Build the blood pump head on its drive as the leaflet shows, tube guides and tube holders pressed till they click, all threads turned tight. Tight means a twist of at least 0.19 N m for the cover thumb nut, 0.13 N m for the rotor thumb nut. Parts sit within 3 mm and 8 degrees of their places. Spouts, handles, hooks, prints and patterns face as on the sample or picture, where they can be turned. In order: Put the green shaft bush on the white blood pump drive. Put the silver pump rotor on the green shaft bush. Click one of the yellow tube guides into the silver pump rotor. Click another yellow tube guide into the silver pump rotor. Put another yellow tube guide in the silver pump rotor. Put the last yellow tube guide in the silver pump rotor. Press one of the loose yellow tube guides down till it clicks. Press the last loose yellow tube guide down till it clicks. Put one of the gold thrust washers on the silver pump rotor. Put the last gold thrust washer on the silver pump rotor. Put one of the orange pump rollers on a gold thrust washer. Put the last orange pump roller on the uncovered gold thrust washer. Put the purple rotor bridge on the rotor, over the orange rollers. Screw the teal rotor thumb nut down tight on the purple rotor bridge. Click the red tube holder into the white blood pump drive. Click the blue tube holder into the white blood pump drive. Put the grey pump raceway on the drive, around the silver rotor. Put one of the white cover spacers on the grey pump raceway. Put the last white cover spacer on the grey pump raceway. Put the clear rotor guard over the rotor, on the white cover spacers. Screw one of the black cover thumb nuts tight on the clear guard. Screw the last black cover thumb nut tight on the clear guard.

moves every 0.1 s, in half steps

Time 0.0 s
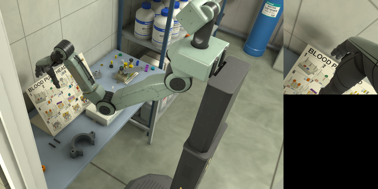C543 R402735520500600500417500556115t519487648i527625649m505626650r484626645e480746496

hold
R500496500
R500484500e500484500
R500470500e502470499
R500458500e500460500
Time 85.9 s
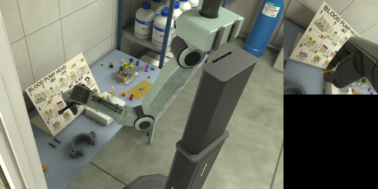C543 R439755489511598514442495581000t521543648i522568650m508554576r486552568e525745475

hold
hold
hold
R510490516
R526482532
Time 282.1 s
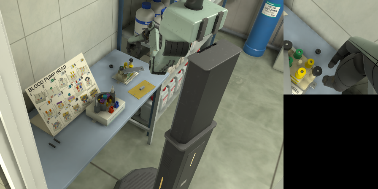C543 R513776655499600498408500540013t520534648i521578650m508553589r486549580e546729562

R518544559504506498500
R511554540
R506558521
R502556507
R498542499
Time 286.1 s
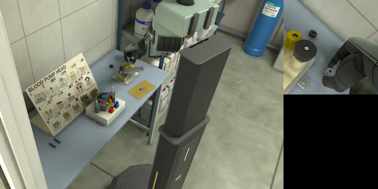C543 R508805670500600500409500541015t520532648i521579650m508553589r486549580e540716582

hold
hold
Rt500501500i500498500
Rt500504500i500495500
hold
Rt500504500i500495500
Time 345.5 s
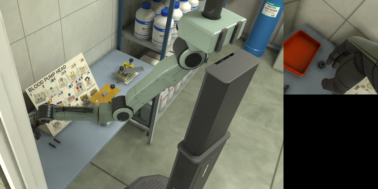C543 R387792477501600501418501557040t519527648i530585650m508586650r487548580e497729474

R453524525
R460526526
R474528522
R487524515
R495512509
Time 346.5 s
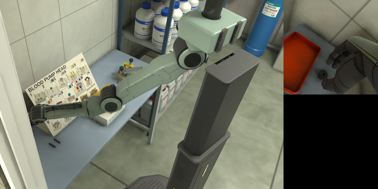C543 R376800482500600500418500557040t519527648i530585650m508586650r487548580e486718475

R501520496499498502500
R500524497
R500526500500500500500
R500522500
R500516500
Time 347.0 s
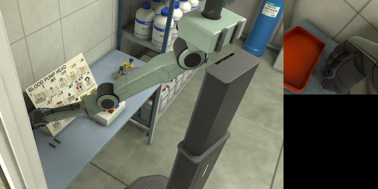C543 R376807482500600500417500556040t519527648i530585650m508586650r487548580e482713475

hold
R500502500
hold
hold
Rt500501500i500499500m500499500
Rt500504500i500496500m500495500
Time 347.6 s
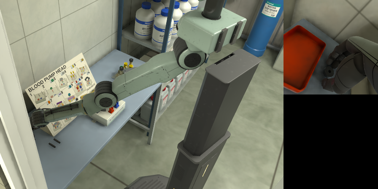C543 R376807482500600500417500556039t519527648i530585650m508585650r487548580e480711475

hold
Rt500504500i500496500m500495500
Rt500503500i500496500m500495500
Rt500503500i500496500m500495500
Rt500503500i500496500m500495500
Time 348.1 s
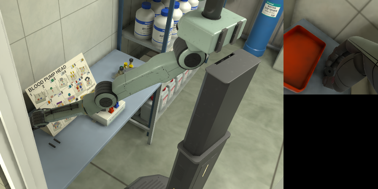C543 R376807482500600500417500556026t519532648i530578650m508577650r487548580e480711475

Rt500503500i500496500m500495500
Rt500499500i500496500m500501500
Rt500501500i501500500m500499500
Rt501506499i500499500m500497499r500500499
Rt501511498i499497499m500495498r500500496
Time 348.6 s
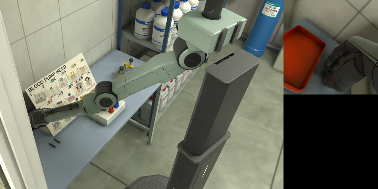C543 R376807482500600500417500556024t519533649i531576650m508575650r487548579e480711475

R500496500t501508498i499497499
R500484500t501508498i499496498r500500496
R500470500r500500497
R503462500500498500500i500496499r500500497
R507456501500496500500r500500497
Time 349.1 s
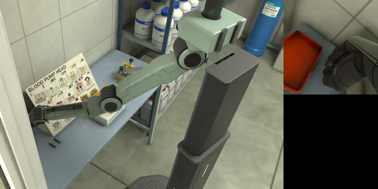C543 R376800481500600500417500556022t520534648i531576650m508575650r487548573e485718475

R510450501500494500500t501509498r500501497
R510448501500492500500t501510498i499495499m499495499r500501497
R514446502500490500500t501512497m499494498r500501497
R523442501500488500500
R530438502500484500500t501512497i499493498m500493497r500501498
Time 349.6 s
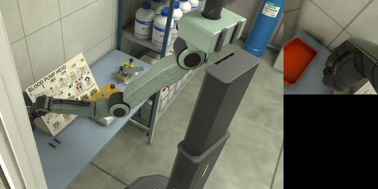C543 R381785482499600500412499547022t520535648i531576650m508575650r487549569e495728477

R539436504500482500500r500502499
R548438509501482498500
R556440511500482497500
R567440514498480499500
R574444518500478500500
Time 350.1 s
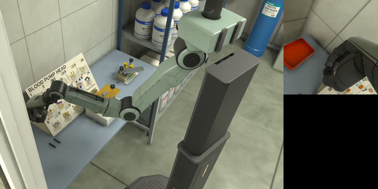C543 R397767484498600500405498530021t520534648i531575650m508574650r487551568e508737481

R582450524501478498500
R586456531500478497500
R590464536500478497500
R589470541500476497500
R589476546498476499500
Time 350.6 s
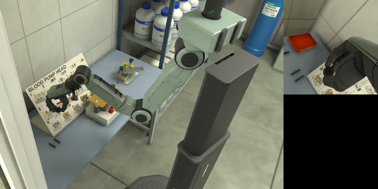C543 R419757493498600501401498510021t520534648i531575650m508574650r487551568e524745486

R588484551498478499500
R587490555500478497500
R583494559500476497500
R581500565500476497500
R578508568500478497500
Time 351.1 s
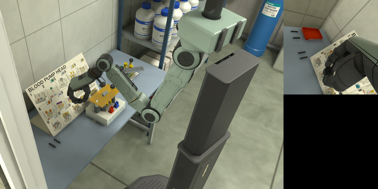C543 R445754510497600500401497486021t520534648i531575650m508574650r487551568e538749491

R574514573500478497500
R570520575500478497500
R560532571498482499500
R548540564498488499500
R529542543501494498500
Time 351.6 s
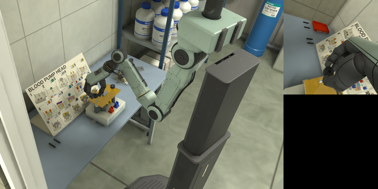C543 R462762528497600499405497469021t520534648i531575650m508574650r487551568e546750495

R513540522
R504524508t500510498i499494499m500495499r500501499
Rt500508498i499495499m500496499
hold
Rt501509498m500495498
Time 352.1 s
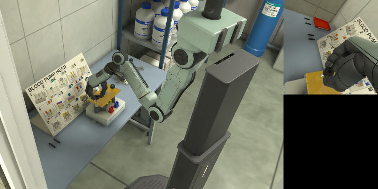C543 R463766530498600500405498469022t519534648i531575650m508575650r487552567e548751494

R500502500
R498506499500498500500
R498512499
R500512500
R500510500
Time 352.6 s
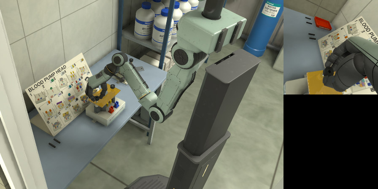C543 R463768530498600500405498468022t519534648i531575650m508575650r487552567e549751494

R500508500
R500508500
R500506500
hold
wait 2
R500502500
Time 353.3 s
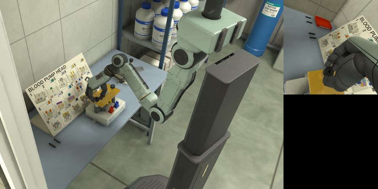C543 R463770530498600500405498468022t519534648i531575650m508575650r487552567e549751493

R500506500
R500508500
R500508500
R500506500t502509498
hold
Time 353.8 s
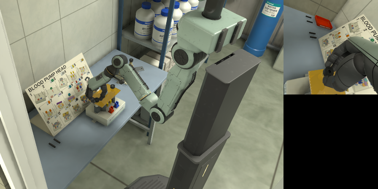C543 R463771530497600500405497468022t519534648i531575650m508574650r487552567e550751493

Rt502511498i499494498
Rt502512497m500494498
Rt502510498i499495498m500495498
R494504498499500502500t501503500i500499500m500499500
R490506494t500499500i500501500m500501500
R488506480499500504500
R486504467496500507500t500501499i500502500m500502500
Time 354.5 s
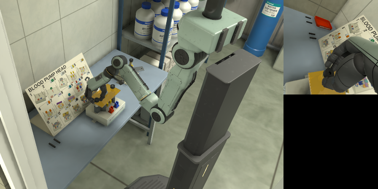C543 R461772528496600499405496468029t518527649i531575650m509575650r487552567e550751492

R479500466496498507500i500502500m500502500
R467500475498500506500t501505499i500504500m500504500
R457500492499500504500t499506499i500507500m500507500r500498503
R458500512r500497507
R470500530t495504499r500497508
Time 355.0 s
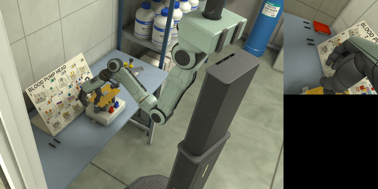C543 R453772523492600497406492468034t525529649i531582650m509582650r487550570e548751492

R485500540t492500499r500498508
R505502541t491495500
R524502536t492491501r500500504
R537502521t496488502
R543502505t499488502
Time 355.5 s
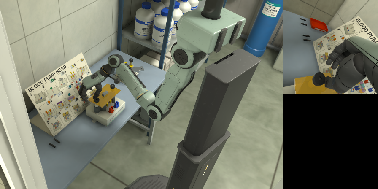C543 R455772532492600497406491468033t515531647i531583650m509583650r487548579e547750495

R536500488t502491501
R526500475t503495501
R509500468t504502500
R493500465t503505500
R476500472t503507500
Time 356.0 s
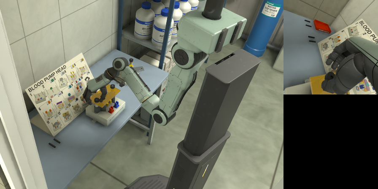C543 R461772526492600498406491468041t517523649i531583650m509583650r487548580e552752490

R466500482t502509500
R459500497t500511499
R459500515t497511499
R471500531t495507499
R489502541t494502499
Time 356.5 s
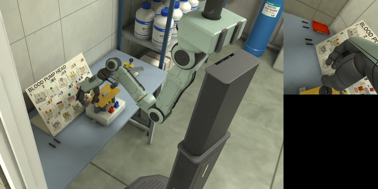C543 R452772525492600497406492468028t523536648i531583650m509583650r487548580e547750494

R511502540t494497500
R525500532t495493501
R536500517t497490501
R541502503t500488502
R536502486t503489502
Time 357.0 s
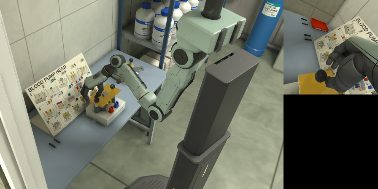C543 R458772532491600497406491468031t513533647i531583650m509583650r487548580e548751494

R527502471t506492502
R508500465t507496501
R490500465t506500500
R473502473t504502500
R463502485t503506499
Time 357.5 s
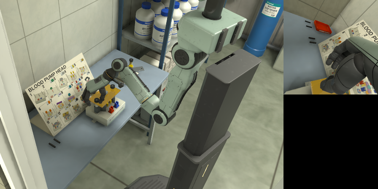C543 R459772524492600498406492468044t521520649i531583650m509583650r487548580e552751490

R460500501t501508499
R463500516t498510499
R476500532t494508499
R492500543t491504499
R512502542t491499500
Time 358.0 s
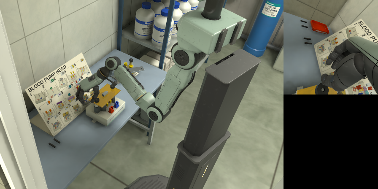C543 R451772527492600497406492468027t524537647i531583650m509583650r487548580e546750495

R527502533t493494501
R523502519t496491502
Rt499489502
Rt501491502
Rt502493501
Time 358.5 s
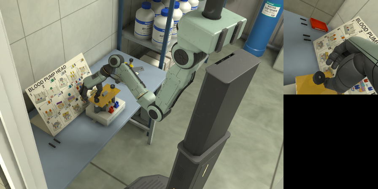C543 R455772532492600497406491468035t515530648i531583650m509583650r487548580e546750496

R503500500t503495501
R520500498t504497500
R534500494t505498500
R532500480
R521500468t505500500
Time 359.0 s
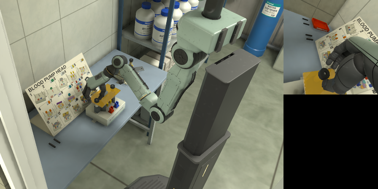C543 R460772530492600497406491468040t518525649i531583650m509583650r487548580e550751493

R503500466t504502500
R486500467t503504500
R471500476t501505500
R462500489t500506500
R462500505t498507500
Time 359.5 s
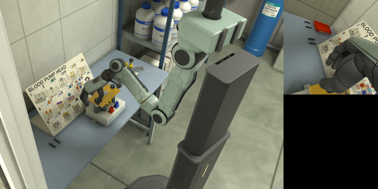C543 R456772522492600497406492468039t525525649i531583650m509583650r487548580e550751491

R466500521t495506499
R479500534
R496500541t493500499
R518500538t493496500
R534500528t495493501
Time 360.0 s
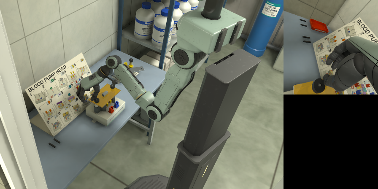C543 R452772530492600497406491468027t519537647i531583650m509583650r487548580e546750496

R541502511t497491502
R541502495t501490502
R532502480t504492502
R519502469t506495501
R501500464t506498500
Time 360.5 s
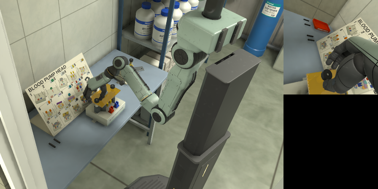C543 R461772528491600498406491468040t514524649i531583650m509583650r487548580e551751491

R484500466t507502500
R468502476t506505500
R461500491t503508499
R462500508t500511499
R467500524t496511499
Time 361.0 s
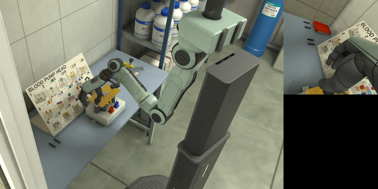C543 R454772523492600497406492468040t527524649i531583650m509583650r487548580e549751492

R482500537t493509499
R500502544t490504499
R519502537t492498500
R533500526t493494501
R540502508t497491501
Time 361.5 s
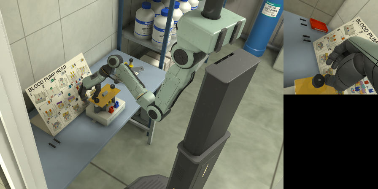C543 R455772531492600497406491468025t516539647i531583650m509583650r487548580e547750495

R540502492t500489502
R532502477t504488502
R518502466t508490502
R498500462t509496501
R484500466t508501500
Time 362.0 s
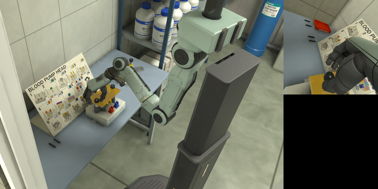C543 R461772526492600497406491468042t517522649i531583650m509583650r487548580e552751491

R490502471t506504500
R504500480t503506500
R520500504t501505500
R528500526500500500500t499504500
R518502538504500495500t497503500
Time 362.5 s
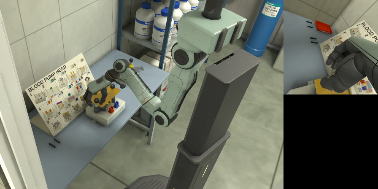C543 R463772524492600498406491468036t522528649i531583650m509583650r487548580e554752489

R502504538508500491500
R495502525
R496500507503500497500
hold
Rt499499499
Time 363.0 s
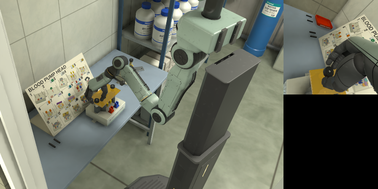C543 R463772529496600501405497468034t520530649i531583650m509583650r487548580e551751492

Rt500502499i500499500m500499500
Rt500506500i500496500m500495500
Rt500509500i500492500m500492500
Rt500511500i500490500m500490500
Rt500499500i500495500m500498500
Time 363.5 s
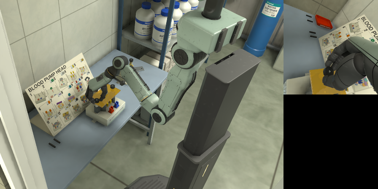C543 R463772529496600501405497468023t519535649i531577650m509577651r487548580e551751492

Rt500505498i499498499m499497498
Rt502519494i498493497m499490495r500500497
Rt503532488i498487495m499485493r500500496
R500500500500504500500t504535487i498485495m499483493
R500500500499530502500i498485495r500500497
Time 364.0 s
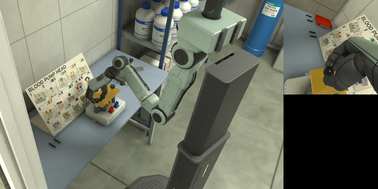C543 R463773529496600501405497469020t519536648i531575649m508576650r487549576e551751491

R500500500499560502500r500500497
R500500500499572502500t505534487r500500497
R500500500499570502500r500501497
R499500502499566502500r500501497
R499500502499564502500
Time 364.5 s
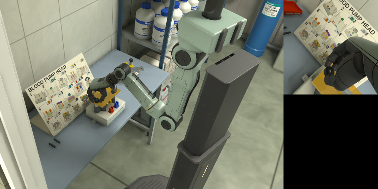C543 R463772529496600502403496524019t516537648i532575649m508576650r487549572e562752482

R500500503497564503500t510533487m499482492r500501497
R500500503497562503500
R502498504497562500500
R502500504498562499500t513533487m500482492r500501498
R500500503498560499500
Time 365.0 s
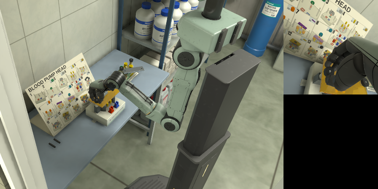C543 R463773529496600502438496578018t513538648i532574649m507576650r487551568e562752482

R502498504497554500500
R502500504497548500500t516533487i496486495
R503500503498532499500
Rt518533487
hold
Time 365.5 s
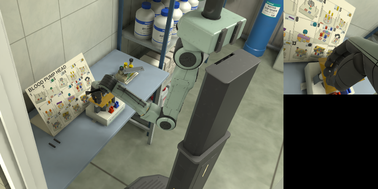C543 R463772529496600502467497594018t512538647i532574649m508575650r487551567e556752483

Rt520534486i496485494
Rt517530489i497486495m499485493
R502498501t509514497i498493498m500493497
Rt498500500i500499500m500502501
R497496500500502500500t498499500
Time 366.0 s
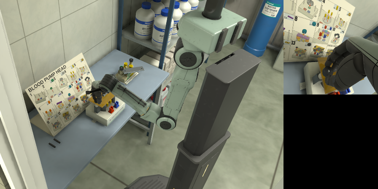C543 R463772530496600502467497594019t512537648i532576650m508574649r487551567e556752483

Ri500500499m500503500
Rt501500500m500502500
R501496498t501499500i500501500m500503500
Rt502494499i500506500m500505500r500499502
Rt505491500i499510500m500507500r500498506
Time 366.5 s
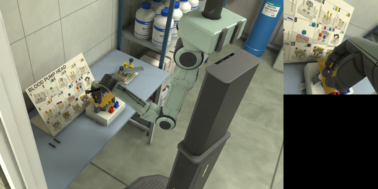C543 R463771529496600502468497595026t512533648i532578650m508579650r487551567e555752484

Rt506494500i499507500r500499508
Rt505498501i499502500r500499507
Rt503500501r500499506
R500498500r500499504
R500492500
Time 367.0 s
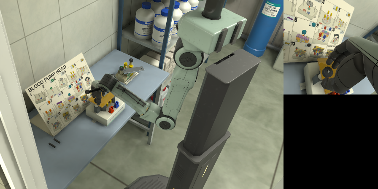C543 R463771529496600502468497595038t518527649i530584649m508584650r487548578e555752484

R500476500i500500501r500500502
R500458500t501501500r500500501
R500436500
R499416502
R499420502
